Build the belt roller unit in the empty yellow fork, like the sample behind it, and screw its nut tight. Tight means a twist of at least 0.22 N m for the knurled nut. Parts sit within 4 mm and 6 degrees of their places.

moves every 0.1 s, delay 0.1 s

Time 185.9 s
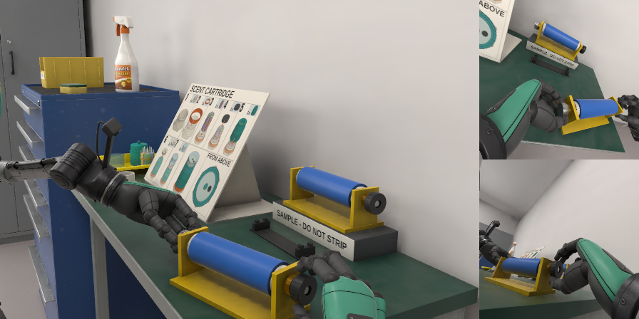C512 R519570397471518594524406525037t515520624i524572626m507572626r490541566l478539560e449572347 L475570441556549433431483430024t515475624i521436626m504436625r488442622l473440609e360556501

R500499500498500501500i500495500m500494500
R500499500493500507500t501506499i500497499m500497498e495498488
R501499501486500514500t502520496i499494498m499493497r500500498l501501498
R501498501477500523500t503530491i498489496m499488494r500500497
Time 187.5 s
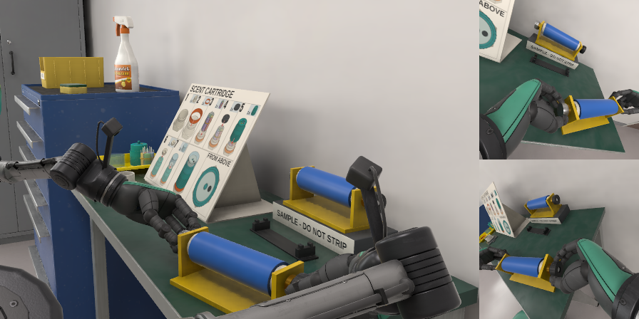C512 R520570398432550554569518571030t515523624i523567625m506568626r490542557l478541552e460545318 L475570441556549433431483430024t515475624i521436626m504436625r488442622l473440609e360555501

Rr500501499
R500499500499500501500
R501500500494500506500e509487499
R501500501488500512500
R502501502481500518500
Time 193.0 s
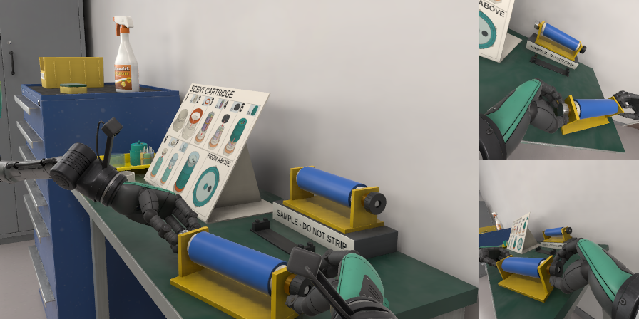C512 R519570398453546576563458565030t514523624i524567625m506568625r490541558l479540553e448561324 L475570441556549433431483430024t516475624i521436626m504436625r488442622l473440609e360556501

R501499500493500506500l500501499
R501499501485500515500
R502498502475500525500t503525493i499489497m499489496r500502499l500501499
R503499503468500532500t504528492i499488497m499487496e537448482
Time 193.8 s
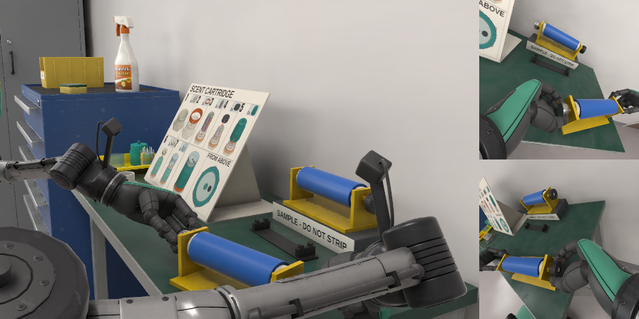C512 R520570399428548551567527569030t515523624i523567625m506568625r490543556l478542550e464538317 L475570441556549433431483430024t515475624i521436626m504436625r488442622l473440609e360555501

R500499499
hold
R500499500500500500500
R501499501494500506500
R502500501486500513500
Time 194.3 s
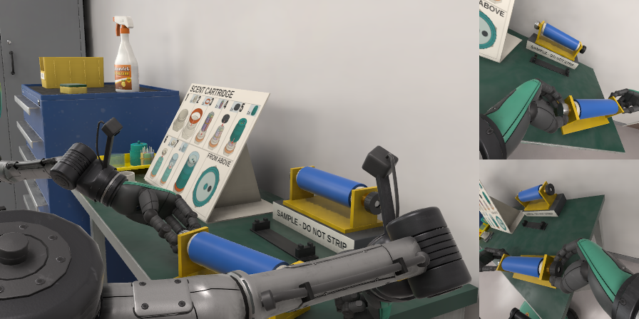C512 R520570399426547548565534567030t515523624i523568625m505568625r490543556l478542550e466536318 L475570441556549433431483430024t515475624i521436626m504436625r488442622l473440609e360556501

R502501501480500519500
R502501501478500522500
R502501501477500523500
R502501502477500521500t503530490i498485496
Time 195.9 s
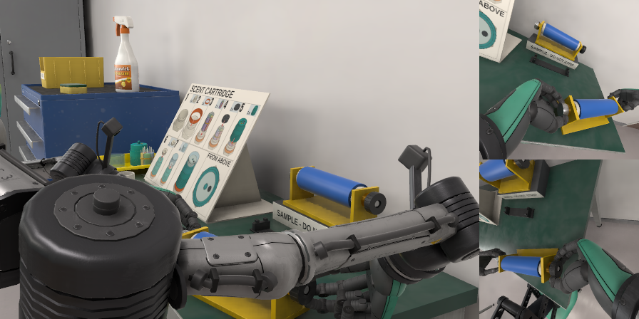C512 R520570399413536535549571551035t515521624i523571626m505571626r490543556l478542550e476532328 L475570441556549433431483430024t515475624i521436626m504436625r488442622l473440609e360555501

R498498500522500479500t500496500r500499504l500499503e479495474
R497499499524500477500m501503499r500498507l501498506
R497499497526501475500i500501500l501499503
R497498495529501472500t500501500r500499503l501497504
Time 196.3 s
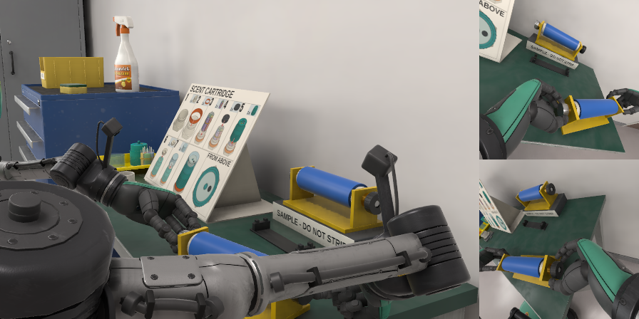C512 R520570399428549549566528569045t515517624i523576625m506576625r490541561l478540555e468531317 L475570441556549433431483430024t515475624i521436626m504436625r488442622l473440609e360556501

R497499495533500468500r500500502l501499503
R496501496536499465500r500500502
R496502497538499464500r500500502e469557532
R496504498538499464500r500500502l500500501e480548542
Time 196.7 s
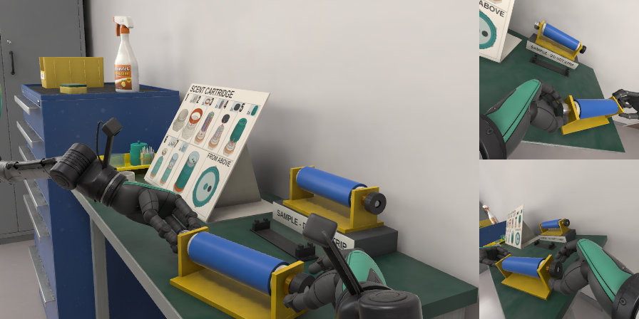C512 R519570397451548573565464567044t515518624i523576625m506576625r490541564l479539558e451553318 L475570441556549433431483430024t515475624i521436626m504436625r488442622l473440609e360556501

R496504499538499464500l500500501e492539549
R497504501535499467500r500499501e504528548
R498503502529499473500e511516540
R498502502519499482500
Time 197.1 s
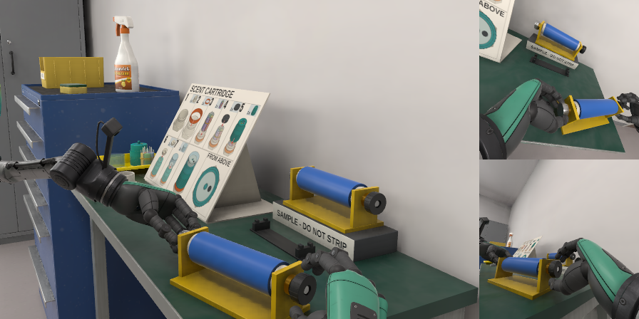C512 R519570397469525592534413536044t515518624i523576625m506576625r490540566l479539559e446569335 L475570441556549433431483430024t515475624i521436626m504436625r488442622l473440609e360556501

R499500502509499491500
hold
hold
hold
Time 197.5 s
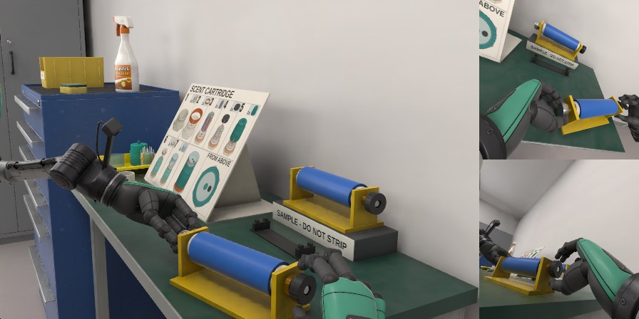C512 R519570397471518594524406525044t515518624i523576625m506576625r490540566l479539559e449571342 L475570441556549433431483430024t515475624i521436626m504436625r488442622l473440609e360556501

Rt500505500i500496500m500495500
R500499500500499501500
Ri500496500m500495500
Rt500499500i500496500m500495500
R500499500499500500500i500496500m500495500
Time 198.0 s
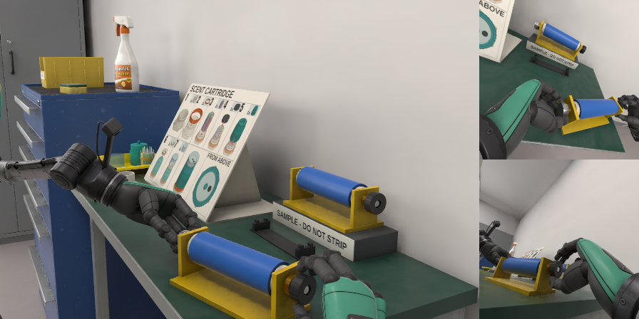C512 R519570397470518594524406525037t515521624i523573625m506572625r490540566l479539559e450570342 L475570441556549433431483430024t515475624i521436626m504436625r488442622l473440609e360556501

R500499500498500502500i500496500m500495500
R500499501493500507500i500496500m500501500 Lt501471490i499521492
R500498501486500514500t501506499i500498500m500497499
R500497501477500522500t502518496i499494498m499492497r500501498l500501498
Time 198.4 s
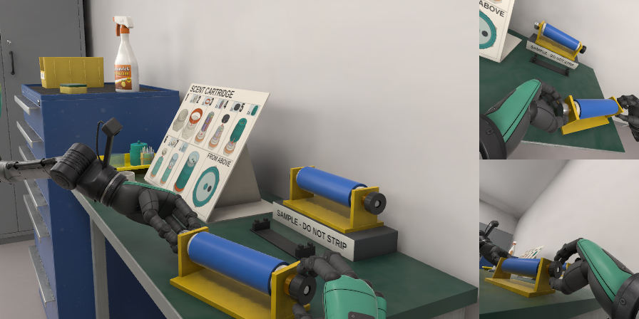C512 R519570398469520593528408529035t514519624i524569625m507569626r490540566l479539559e449570340 L475570441556549433431483430024t515475624i522436626m504436625r488442622l473440609e360556501

R501497501472501528500t503527493i499489497m499487495r500500497l501500497
R502497502473501526500t502520495i499491497m499489496e499475462
R502498502479501521500t503522494i499490497m500488495r500500497l501501498
R501499501488501512500t503525493i498489497m500486495r500500497l500500498
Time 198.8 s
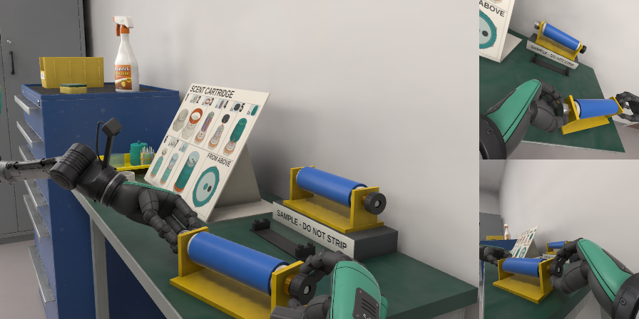C512 R519570398459539583554438556030t514523624i524567625m506568625r490540563l479539557e446564327 L475570441556549433431483430024t515475624i522436626m504436625r488442622l473440609e360556501

Rt504528492i498488497m500485495l500500498
Rt505528491r500500497l500500498
Rl500501498
R500500500498499501500r500501497l500501498
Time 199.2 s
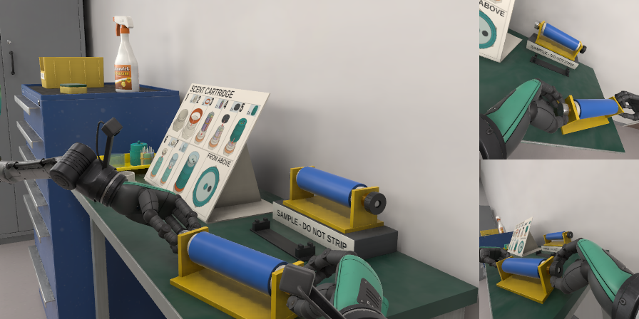C512 R519570398456543579561450562030t513523624i524566625m507568625r490540560l479539554e447560323 L475570441556549433431482430024t515475624i523436626m504436625r488442622l473440609e360556501

R501499501491499508500
R502499501483500516500m498485494r500501498l500501498
R502499502479500520500
R502499502480500520500e519466483
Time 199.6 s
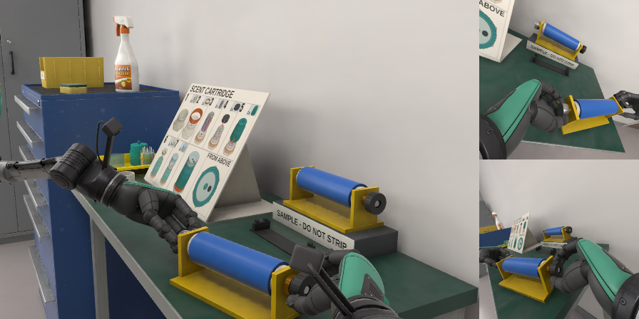C512 R519570398451547573565464567030t513523624i524566625m507568625r490541557l479541552e450556320 L475570441556549433431482430024t515475624i522436626m504436625r488442622l473440609e360556501

R501500501487500513500t506528491r499501499l500501499
R500500500494500505500
R500500499498500501500
hold
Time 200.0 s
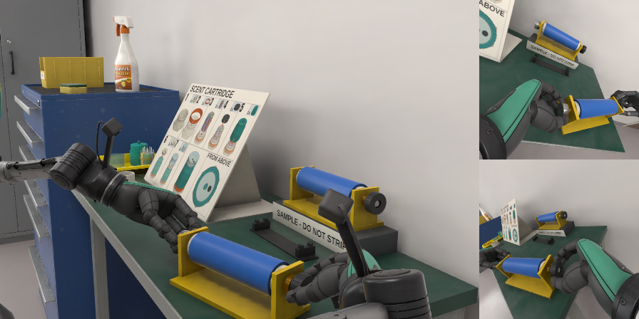C512 R519569398442550564569489571030t512523624i524566625m506568625r490542556l478542551e455547316 L475570441556549433431482430024t515475624i522436626m504436625r488442622l473440609e360556501

R500501499498500502500t508528491r500501500
R501501500491500508500
R502501501483500516500
R502501502479499520500
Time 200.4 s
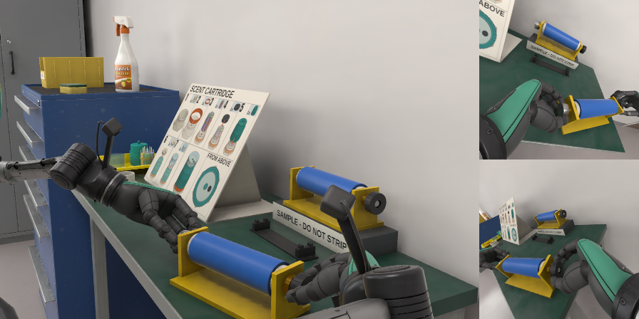C512 R519569398441550564570491571030t512523624i524566625m506568625r490542556l478542551e456545315 L475570441556549433431482430024t515475624i523436626m504436625r488442622l473440609e360556501

R502501501479499520500
R501501500486500514500
R500502499493500506500t510529491i498490497
hold
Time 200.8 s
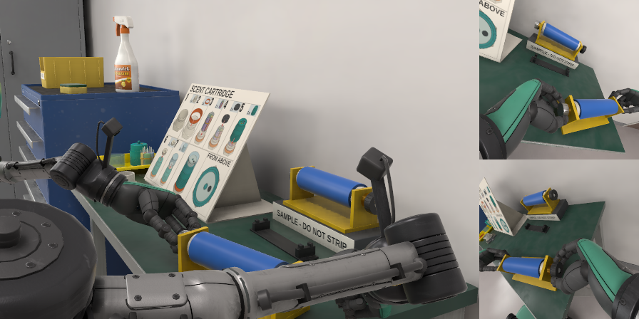C512 R520569399428548550567529569030t511522624i524565625m506569625r490543556l478542551e466533316 L475570441556549433431482430024t515475624i522436626m504436625r488442622l473440609e360556501

hold
R500502500491500508500
R500502500484500516500
R501502500480500520500t511529491e522489519 Lt502472490
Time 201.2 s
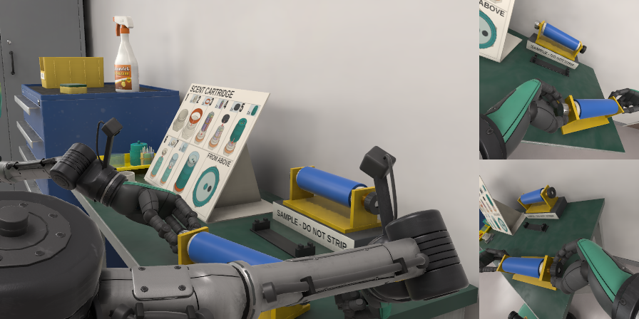C512 R520569399427548549566531568030t512523624i524565625m506569625r490543556l478542551e467531317 L475570441556549433431482430024t515475624i522436626m504436625r488442622l473440609e360556501

R501503500480500519500
R500504500486499512500t506526491m500483493
R499504498493499505500
R498504498t498521492i498494498m499483493
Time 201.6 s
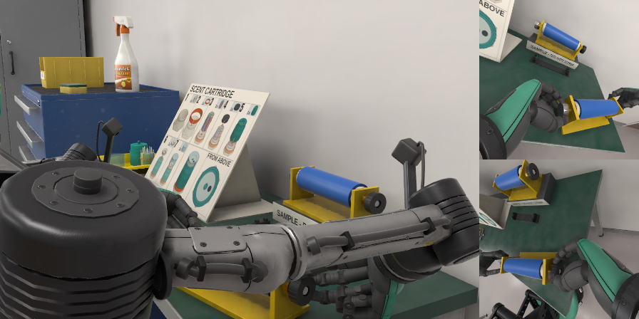C512 R520569399416539539555563556022t522528623i524561624m506569625r490543556l478542551e475529324 L475570441556549433431482430024t516475624i523436626m504436625r488442622l473440609e360555501

hold
R498504498498499502500t497521493
R499505498491499508500
R500506499484500515500t497522493
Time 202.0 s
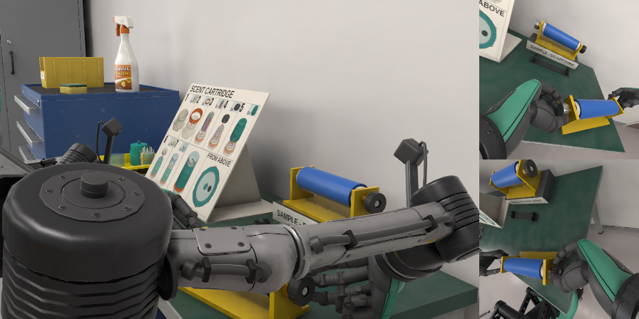C512 R520569399415537537553565555022t520528623i523561623m505568625r490543556l478542551e475530325 L475570441556549433431482430024t516474624i523436626m504436625r488442622l473440609e360555501

R500506500480500518500t497523492i499496499
R500506499480499518500t499527491i499494499m500480494
R499505498486499512500
Rt498526491
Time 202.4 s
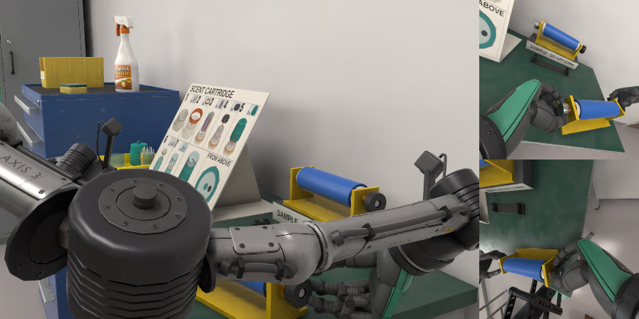C512 R521570399408525530535587535017t518529623i522556622m506565625r490543556l478542551e480534336 L475570441556549433431483430023t516474624i523436626m504436625r488442622l473440609e361555501

Rt498528490i500497499m499481492
R498502499500499501500
hold
hold
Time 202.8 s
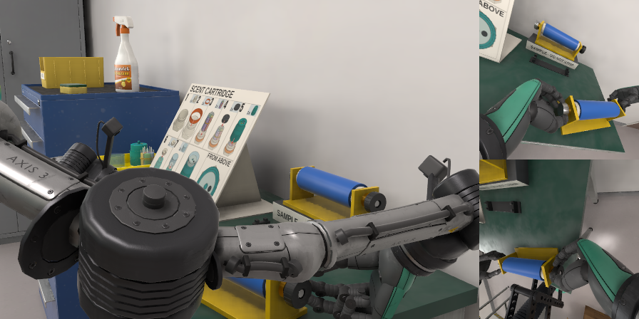C512 R521570399407524529533588533016t518529624i522555622m508564625r490543556l478542551e481534338 L475570441556549433431483430023t515474624i523436626m504436625r488442622l473440609e360555501

Rt496527489i500498500m497481492 Li497522491
Re499505501
hold
Rt497525491i499500500m498483493e497510503
Rt497513496i500501500m499491497
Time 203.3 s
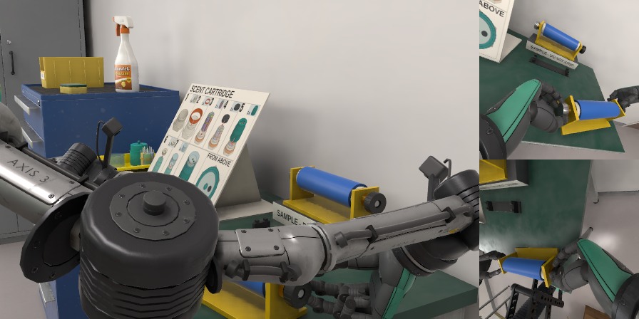C512 R521570399407523529533588533015t518529624i523554623m508564625r490543556l478542551e481535339 L475570441556549433431483430023t515474624i522436626m504436625r488442622l473440609e360556501

R497502499t500499500m501500500
R496502498500500500500m500501500
R495501498500501500500t500499500i500502500m500502500
R495500497501502499500t499499500i500503500m500502500
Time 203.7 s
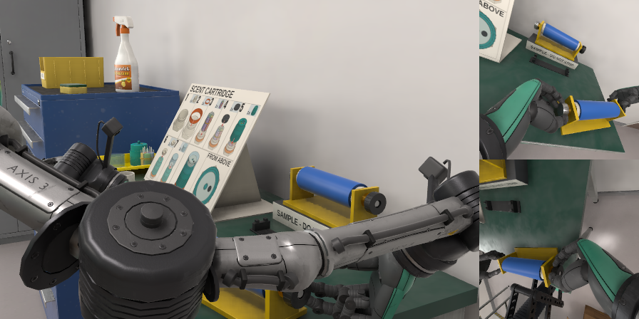C512 R520570399407524529533588533018t519527624i523555623m508565625r490543556l478542551e481537339 L475570441556549433431483430023t515474624i522436626m504436625r488442622l473440609e360556501

R494500495502502498500t498498500i500504501m500503500
R493500494502502498500t496492500i501515502m499509500r500499504l500499501
R493500494503502498500t494488500i501519502m498513499l501498505
R494499496508502492500t493488500i500522501m498508500r500497504l500498504
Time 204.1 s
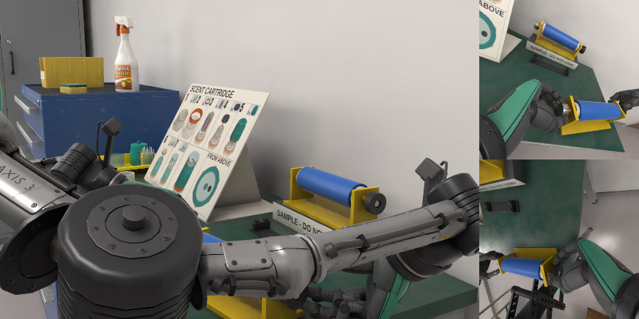C512 R519570397409525533536588533027t520523624i523561624m508570626r490542557l478542551e478536334 L475570441556549433431483430023t515474624i522436626m504436625r488442622l473440609e360556501

R496498498515502484500t497494500i500510500m499503500r500499505l501498506e481493468
R496496499521501477500t499500500i500502500r500499505e473504468
R496496499524500474500t501503500i500497500m500499500l501499504e467519474 Lt504473491
R497497497524500473500r500500502
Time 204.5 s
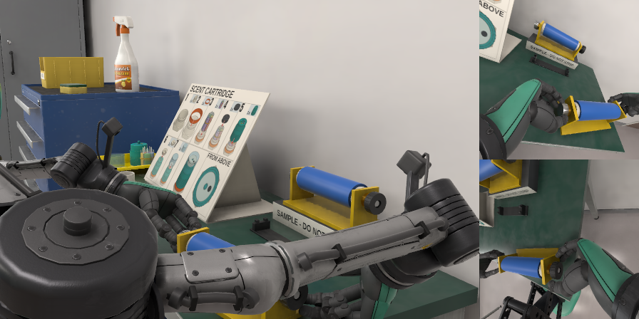C512 R517570396414533539548576543051t514513624i523580625m506578625r490540562l478539556e471535323 L475570441556549433431483430023t515474624i522436626m504436625r488442622l473440609e360555501

R497498496526500471500r500500501
R497498496532500465500r500500501
R496499495536500461500
R495501496537500459500
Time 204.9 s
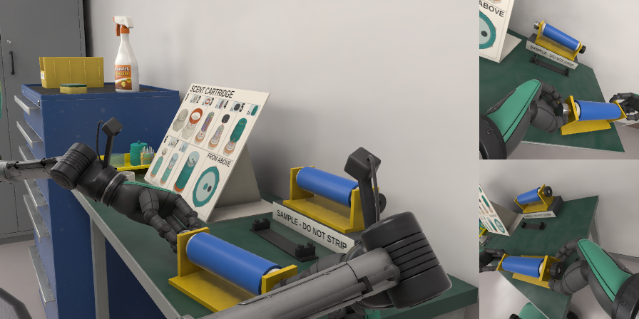C512 R517569396430548553571532563047t515516624i523577625m506578625r490540565l479539559e455550318 L475570441556549433431483430023t515474624i522436626m504436625r488442622l473440609e360555501

R495502497535500462500
R496502499529500468500
R497502500520499478500
R499501501510499489500
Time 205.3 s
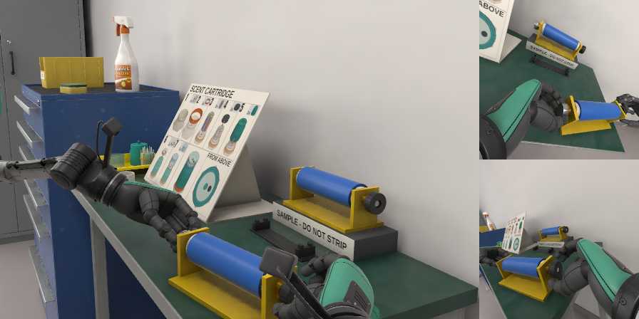C512 R516570394460545580566454559047t515516624i523577625m506577625r490540566l479539559e439569329 L475570441556549433431483430023t515474624i522436626m504436625r488442622l473440609e360556501

hold
hold
hold
R498499499500501501500t500505500i500496500m500495500
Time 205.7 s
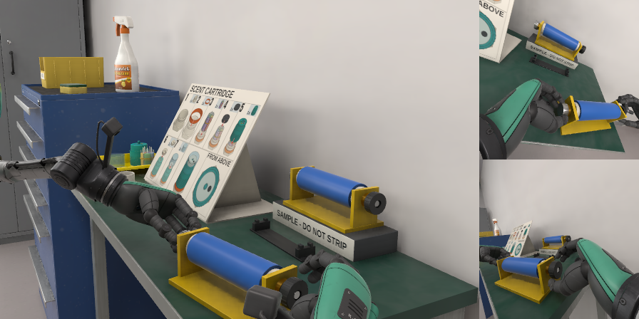C512 R516570395464542584561443555047t515516624i523577625m506577625r490540566l479539559e438571333 L475570441556549433431483430023t515474624i522436626m504436625r488442622l473440609e360555501

R497499498
R497500498i500496500m500495500
Rt500504500i500496500m500495500
R499500500499501501500i500496500m500495500
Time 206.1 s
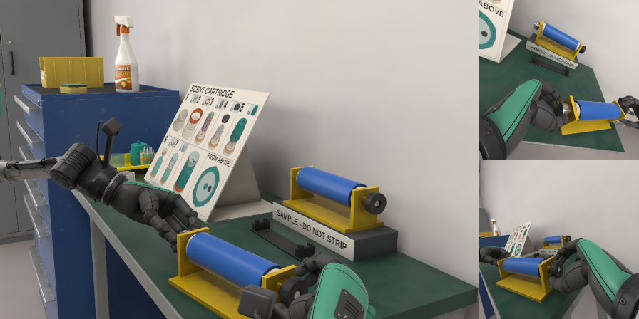C512 R515570394465541584562443554038t515520624i523574625m506573625r490540566l479539559e437571333 L475570441556549433431483430023t515474624i522436626m504436625r488442622l473440609e360556501

R500499500498501502500t500503500i500496500m500500499
R500499501494500508500t500504500i500496500m500500499
R501499501488500514500i500499500m500495499e507486481
R502499501485500518500t501515497i499494499m500489498r500500498l500501498
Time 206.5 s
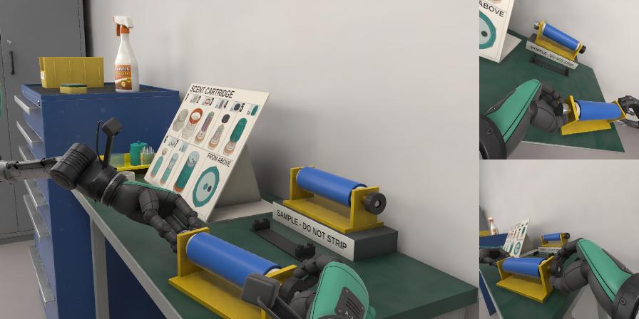C512 R515570394463543583565448556034t515522624i524570625m506572625r490540566l479539559e437570331 L475570441556549433431483430023t515474624i522436626m504436625r488442622l473440609e360556501

R502499502484500518500t502520495i499492498m500487497r500500497l501500497
R501500501490500512500t503522493i499490497m499487495
Rt504525492i499490497m499485495r500500497l501501497
R500501500499500501500t506528490i498490497m498484494r500500497l501500497
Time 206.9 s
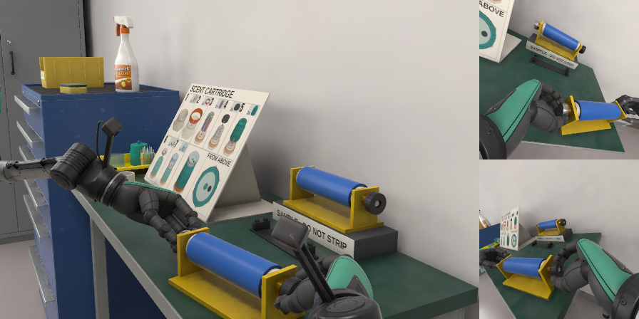C512 R515569395453548574573475563030t513524624i524568625m507571625r490540563l479539557e441564324 L475570441556549433431483430023t515474624i522436626m504436625r488442622l473440609e360555501

R500501500499500500500
R500501500498500501500r500500497l500500498
R501501500493500507500t507527491l500500498
R501501501487500515500
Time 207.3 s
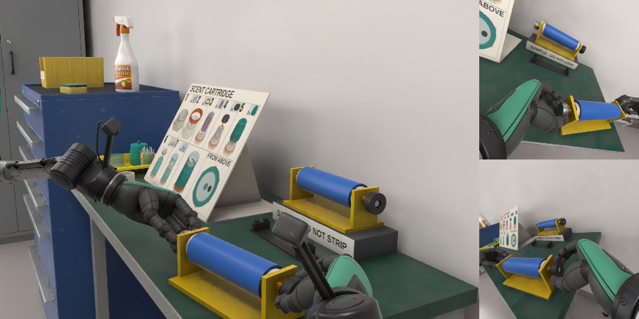C512 R515569395452549573574477564029t513525624i523568624m506570625r490540560l479539553e441564323 L475570441556549433431483430023t516474624i522436626m504436625r488442622l473440609e360555501

R502501501484500519500r500501498l500501499
R502502501484500519500
R501503500489500513500t510528490r500501498l500501499
hold
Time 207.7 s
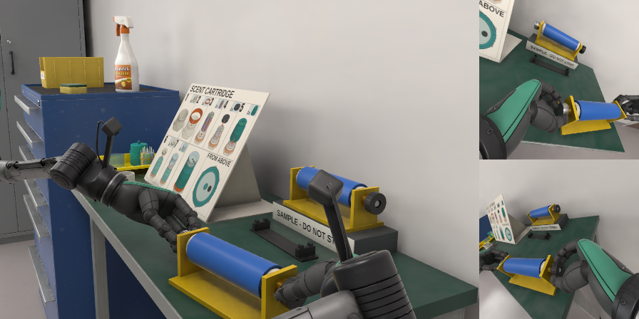C512 R516568395441550564576507565028t514526624i523565624m506571625r490541558l479540552e448556319 L475570441556549433431483430023t516474624i522436626m504436625r488442622l473440609e360555501

hold
Rt504520494i499494499m500487496r500501499l500501500
Rt501506499i499498500m500495499r500501500
Rt499499500i499500500m500500499r500500501l500500501
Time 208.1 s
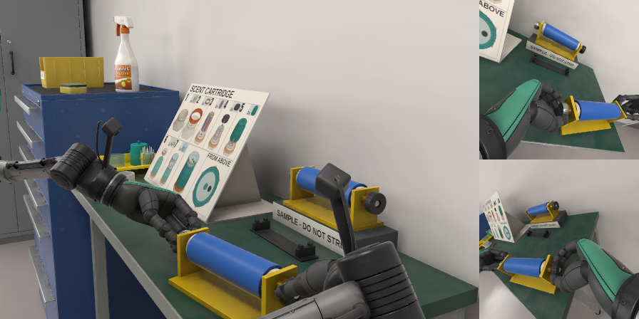C512 R516569395440549563575509565028t516526624i524566624m506572625r490542556l478541551e449555318 L475570441556549433431483430023t516474624i522436626m504436625r488442622l473440609e360555501

Rt499498500i499501500m500501500r500499501l500499500
Rt499498500i499501500m500501500
R499503499499500500500t499498500i500501500m500502500
Rt500494500i500504500m500505500r500500501l501500501
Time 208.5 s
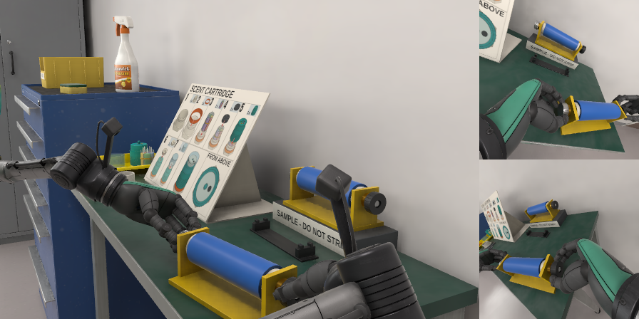C512 R516569395440550563575510565033t515524624i524569624m506574625r490541557l478540552e449555318 L475570441556549433431483430023t516474624i522436626m504436625r488442622l473440609e360555501

Rt500494500i499506500m500504500r500500502
Ri499506500m500501500r499501505l501499505 Lm501508497
R500499500i499505501r500500504l500499504
Ri500501501
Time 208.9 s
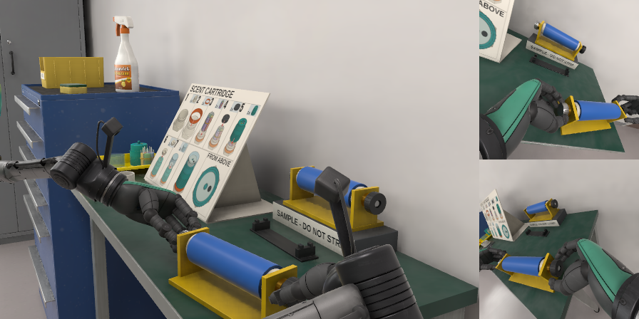C512 R516570395440550562575510565044t515518624i523576625m506577625r490541561l479540555e449555318 L475570441556549433431483430023t516474624i522436626m504436625r488442622l473440609e360555501

R500499500502500498500m500499500r500500502l500500502
R499500500504500495500i500498500r500500502e495504500
R499500499511500487500t500501501l500500502
R498501498518499479500r500500502l500500502
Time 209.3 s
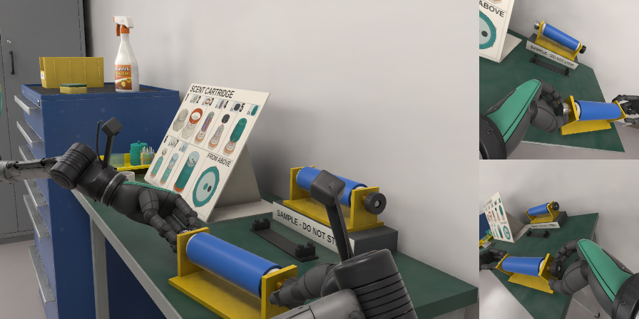C512 R516570395441550564576506565044t515517624i523576626m506576625r490541563l479539557e448555318 L475570441556549433431483430023t516474624i522436626m504436625r488442622l473440609e360555501

R497501497527499469500t500501500
R496502497532500463500
R497503498530500466500r500499501
R498503500523500473500
